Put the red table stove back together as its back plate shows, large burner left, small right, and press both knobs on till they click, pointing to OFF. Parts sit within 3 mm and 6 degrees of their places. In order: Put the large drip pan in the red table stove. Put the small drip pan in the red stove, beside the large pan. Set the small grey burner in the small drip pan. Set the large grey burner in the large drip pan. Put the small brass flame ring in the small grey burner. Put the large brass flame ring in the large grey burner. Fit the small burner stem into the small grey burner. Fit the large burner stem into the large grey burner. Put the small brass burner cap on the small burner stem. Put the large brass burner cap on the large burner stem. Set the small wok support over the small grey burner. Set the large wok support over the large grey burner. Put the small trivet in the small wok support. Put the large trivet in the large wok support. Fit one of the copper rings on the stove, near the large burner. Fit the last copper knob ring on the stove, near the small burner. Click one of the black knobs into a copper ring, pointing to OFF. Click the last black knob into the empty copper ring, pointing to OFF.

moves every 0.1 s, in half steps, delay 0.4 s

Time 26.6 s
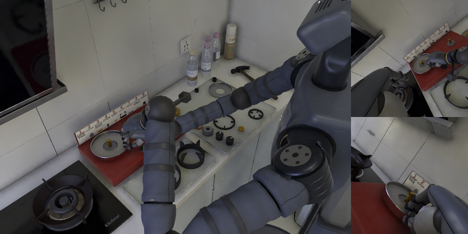C543 R445740466449586504416449519000t516543623i523554625m506554625r490544556l478542551e564696489 L474669408500600500569500428096t515512623i521394624m504394625r487393622l472396602e493659319

R500502500500500500500t501520491i497487494m499484490
R500500500t500499500i500501500m500499500
Rt500498500i500502500m500501500
Rt500497500i500502500m501502500
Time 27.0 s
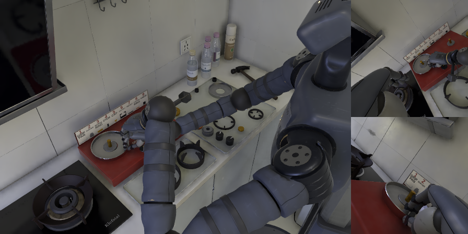C543 R445741467448586504416449519000t516543623i523554625m506554625r490544556l478542551e564696488 L474669408500600500569500428096t515512623i521394624m504394625r487393622l472396602e493659319

Rt500497500i500503500m500503499
Rt500490501i500508500m500509499r500498502l500499502
Rt500487501i500509499m500509499r500499504l500499503
Rt500485502i500506500m500506500r500498507l501498506
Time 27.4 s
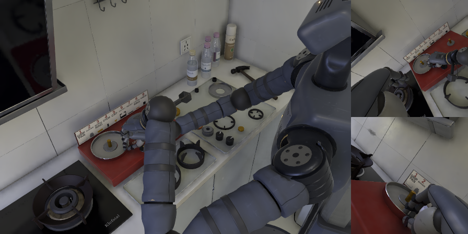C543 R445741466449586504416449519000t515542623i523557626m506556626r490544556l478542551e564696488 L474669408500600500569500428096t515512623i521394624m504394625r487393622l472396602e493659319

Rt500485502l500499504
Rt499485502i501500500r500500504
Rt499485502r500500502l500500502
Rt499485502r500500502
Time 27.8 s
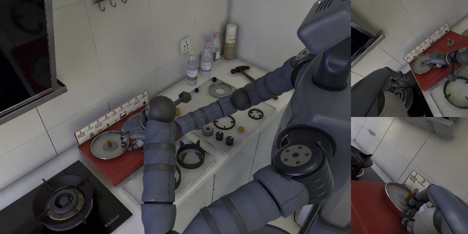C543 R445741467448585504416449519011t516537623i523564625m506564625r490542558l478541552e564696488 L474669408500600500569500428096t515512623i521394624m504394625r487393622l472396602e493659319

Rt499486503
Rt499486503l501500502
R504508501t499486503r500499501
hold
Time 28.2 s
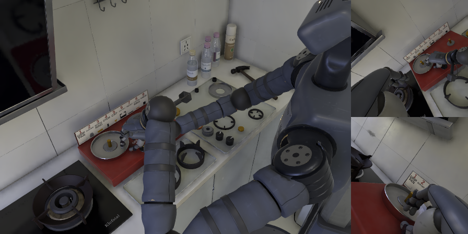C543 R445740466448585504417448519019t516531623i524566625m506565625r490541564l478540557e564696488 L474669408500600500569501428096t515512623i521394624m504394625r487393622l472396602e493659319

R503496502t498486502r500499501l500499501e498494509
R502476501e497486520
R513460512500506497500
R532450531499516494500t500502500
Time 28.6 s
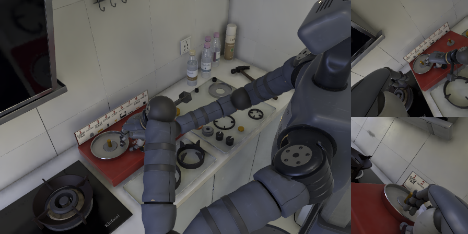C543 R445740466448585504417448519021t516529624i524566625m506565625r490541565l479540559e564696489 L475669408499600500569501428096t515512623i521394624m504394625r487393622l472396602e493659319

R553462550499524492500t501510499
R566482559499528492500t501511499
R569500564497532490500e546506529
R569506564497532490500t500504499e544504525
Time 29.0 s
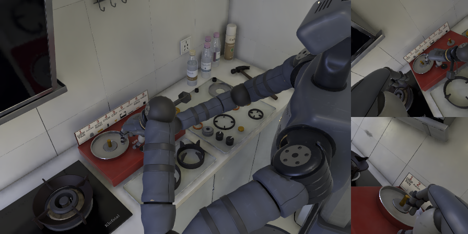C543 R447734469450586505416450522034t514516626i524566625m506565625r490540566l479539560e564694492 L474669408500600500569500428096t515512623i521394624m504394625r487393622l472396602e493659319

R569508564497532490500e543504522
R570508567496534489500t500501500e543504520
R570508567494534491500e540504520
R571508566494532491500e540502520
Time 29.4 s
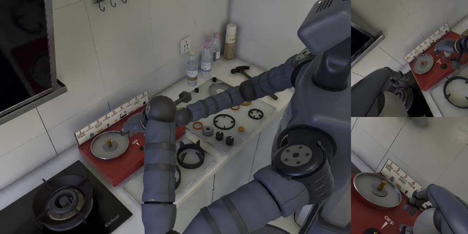C543 R461730482457589514420456540024t515527625i524566625m506565625r490540566l478539560e573694500 L474669408500600500569500428096t515512623i521394624m504394625r487393622l472396602e493659319

R570508567494532491500e538500519
R568508566494534491500e537496518
R568508566493534492500
R570508567493532492500
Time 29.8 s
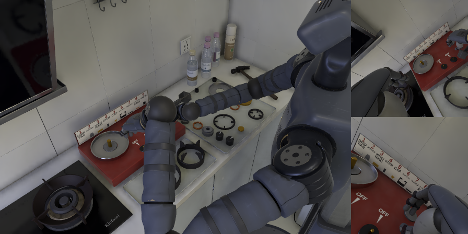C543 R476732496468593520429462560022t515528624i524566625m506565625r490540566l478539560e583695505 L474669408500600500569500428096t515512623i521394624m504394625r487393622l472396602e493659319

R570510567493532492500
R570508567493532492500
R570510567490532493500e537486520
R570512567490532493500e537484520
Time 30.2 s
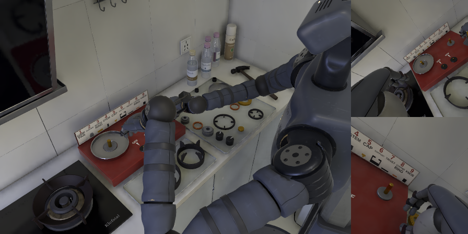C543 R491734511479595522444470577022t515528625i524566625m506565625r490540566l478539560e591695509 L474669408500600500569500428096t515512623i521394624m504394625r487393622l472396602e493659319

R571512568491534496500e537486518
R570512567491534496500e536486515
R570512567491532496500e536484515
R571512568491532496500
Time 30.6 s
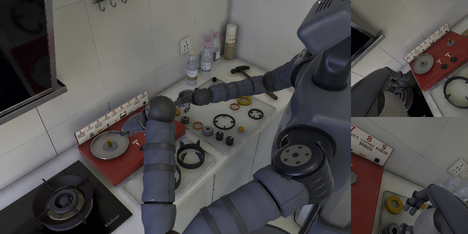C543 R507736525488597519463478590022t515528625i524566625m506565625r490540566l478539560e600693513 L474669408500600500569500428096t515512623i521394624m504394625r487393622l472396602e493659319

R571514568490532497500
R571514568490532497500
R571514568491532498500
R571514568490534500500
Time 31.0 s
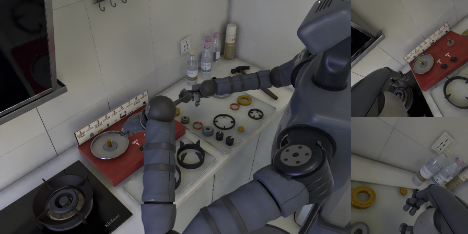C543 R522739540495599514485485598022t515528625i524566625m506565625r490540566l478539560e608689516 L474669408500600500569500428096t515512623i521394624m504394625r487393622l472396602e493659319

R570516567490532500500e525480514
R566518565490530500500
R555522554493524500500
R538526536496518499500
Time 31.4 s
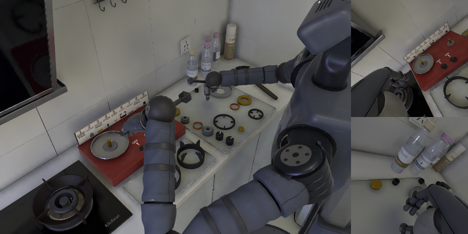C543 R538742554499600507509493599022t515528625i524566625m506565625r490540566l478539560e615686519 L474669408500600500569500428096t515512623i521394624m504394625r487393622l472396602e493659319

R520522517
R506510505500504500500
hold
R500498500500500500500
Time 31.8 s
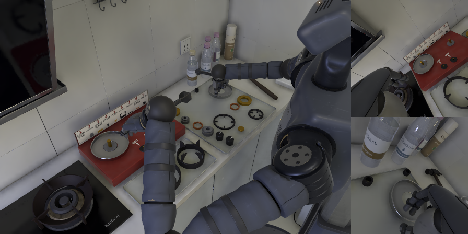C543 R551747567500600501529500596022t515528625i524566625m506565625r490540566l478539560e620683521 L474669408500600500569500428096t515512623i521394624m504394625r487393622l472396602e493659319

hold
R500500500
hold
R500502497
R500512497
R501522498500498500500
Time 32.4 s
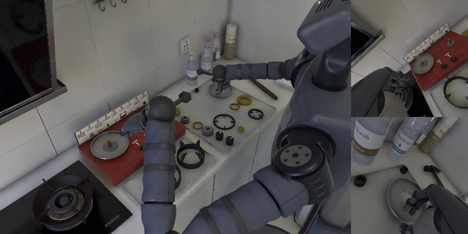C543 R552749568500600500532500595022t515528625i524566625m506565625r490540566l478539560e620684520 L474669408500600500569500428096t515512623i521394624m504394625r487393622l472396602e493659319

R500528500
R500526500
R500514500
hold
R500500500
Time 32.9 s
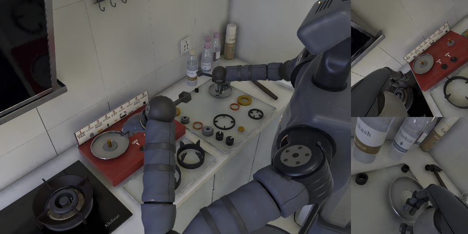C543 R552751568500600500531500595022t515528625i524566625m506565625r490540566l478539560e620685519 L474669408500600500569500428096t515512623i521394624m504394625r487393622l472396602e493659319

R500500500
Rt500505500i500496500m500495500
hold
Rt500505500
